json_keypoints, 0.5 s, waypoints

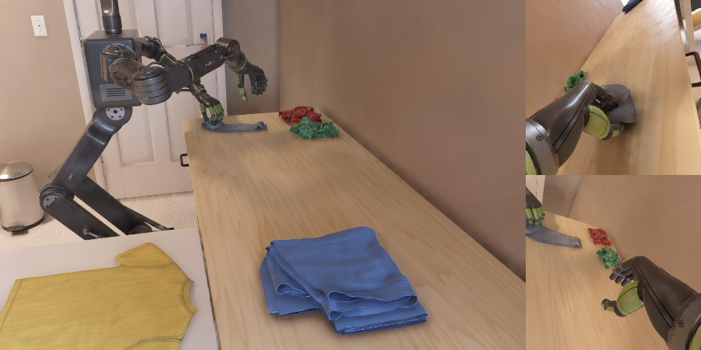R 476 -231 1031, 12 13 -98, 68 71 17, 43, tips 15 18 124, 21 76 125, 4 76 125, -12 76 122, -28 78 109. L 366 205 800, 13 -19 -97, -55 80 -23, 31, tips 15 -22 124, 21 -68 126, 4 -69 125, -13 -68 122, -28 -72 109. Base. Camera 227 -1776 1423, 17 90 -41, 98 -19 -2
{"right": {"points": [461.6, -246.6, 1148.9, 454.4, -253.5, 1025.3, 497.4, -209.1, 1036.3], "thumb": [15.1, 17.9, 124.3], "index": [21.0, 75.6, 124.9], "middle": [4.3, 75.7, 124.8], "ring": [-12.4, 75.9, 121.8], "little": [-27.8, 78.2, 109.4]}, "left": {"points": [351.2, 228.8, 917.2, 352.6, 225.9, 794.6, 380.3, 185.1, 806.4], "thumb": [15.0, -22.3, 124.0], "index": [21.0, -67.5, 125.6], "middle": [3.9, -68.6, 125.2], "ring": [-12.5, -67.6, 122.0], "little": [-28.0, -72.1, 109.4]}, "base": [0.0, 0.0, 0.000]}

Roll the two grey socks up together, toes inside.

{"right": {"points": [461.9, -246.9, 1148.7, 454.8, -253.8, 1025.1, 497.7, -209.4, 1036.1], "thumb": [15.2, 17.8, 124.1], "index": [21.0, 76.3, 124.7], "middle": [4.3, 76.5, 124.8], "ring": [-12.5, 75.6, 121.6], "little": [-27.8, 78.3, 109.4]}, "left": {"points": [347.0, 234.7, 912.0, 360.7, 213.1, 793.4, 379.3, 185.7, 805.8], "thumb": [14.9, -29.0, 124.0], "index": [21.0, -57.0, 125.7], "middle": [3.9, -59.3, 125.2], "ring": [-12.6, -56.4, 121.2], "little": [-27.9, -61.2, 109.5]}, "base": [-0.1, 0.1, 0.000]}
